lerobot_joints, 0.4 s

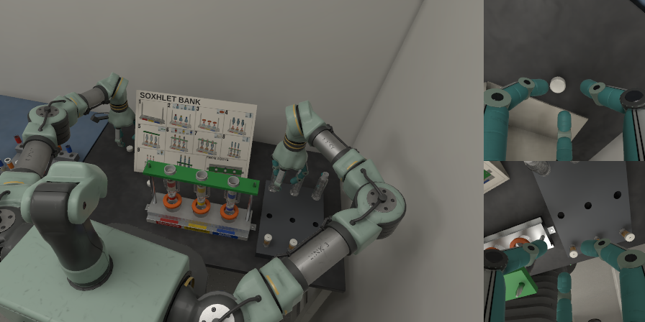R joints 108 42 -101 94 -112 109 -35, 526 -240 240, 0 0 -100, -64 -77 0, 46, tips 0 -31 147, 26 15 147, -26 15 147. L joints 83 33 -95 42 -116 95 50, 640 377 57, 0 0 -100, 34 94 0, 44, tips 0 30 146, 26 -15 146, -26 -15 147. Torso joints 342. Base. Camera -136 -253 1008, 66 14 -74, 32 -94 10
{"right_j1.pos": 108.0, "right_j2.pos": 41.6, "right_j3.pos": -101.0, "right_j4.pos": 93.5, "right_j5.pos": -112.2, "right_j6.pos": 109.5, "right_j7.pos": -34.8, "right_grip.pos": 32, "right_thumb_x.pos": 0.0, "right_thumb_y.pos": -31.2, "right_thumb_z.pos": 146.7, "right_index_x.pos": 26.4, "right_index_y.pos": 15.2, "right_index_z.pos": 146.8, "right_middle_x.pos": -26.4, "right_middle_y.pos": 15.4, "right_middle_z.pos": 146.8, "left_j1.pos": 83.2, "left_j2.pos": 33.2, "left_j3.pos": -95.3, "left_j4.pos": 42.4, "left_j5.pos": -115.9, "left_j6.pos": 95.3, "left_j7.pos": 50.4, "left_grip.pos": 31, "left_thumb_x.pos": 0.0, "left_thumb_y.pos": 29.8, "left_thumb_z.pos": 146.3, "left_index_x.pos": 26.0, "left_index_y.pos": -14.9, "left_index_z.pos": 146.2, "left_middle_x.pos": -25.6, "left_middle_y.pos": -14.8, "left_middle_z.pos": 146.7, "t1.pos": 341.6, "forward.pos": 0.0, "left.pos": 0.0, "turn_left.pos": 0.0}

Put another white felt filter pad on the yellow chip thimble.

{"right_j1.pos": 108.0, "right_j2.pos": 41.5, "right_j3.pos": -101.0, "right_j4.pos": 93.5, "right_j5.pos": -112.2, "right_j6.pos": 109.5, "right_j7.pos": -34.8, "right_grip.pos": 32, "right_thumb_x.pos": 0.0, "right_thumb_y.pos": -30.4, "right_thumb_z.pos": 146.7, "right_index_x.pos": 26.8, "right_index_y.pos": 15.3, "right_index_z.pos": 146.9, "right_middle_x.pos": -26.5, "right_middle_y.pos": 15.5, "right_middle_z.pos": 146.9, "left_j1.pos": 82.3, "left_j2.pos": 32.8, "left_j3.pos": -95.0, "left_j4.pos": 41.4, "left_j5.pos": -115.8, "left_j6.pos": 94.3, "left_j7.pos": 50.2, "left_grip.pos": 31, "left_thumb_x.pos": 0.0, "left_thumb_y.pos": 30.2, "left_thumb_z.pos": 147.1, "left_index_x.pos": 25.3, "left_index_y.pos": -14.1, "left_index_z.pos": 146.2, "left_middle_x.pos": -25.6, "left_middle_y.pos": -14.9, "left_middle_z.pos": 146.8, "t1.pos": 341.6, "forward.pos": 0.0, "left.pos": 0.1, "turn_left.pos": 0.0}
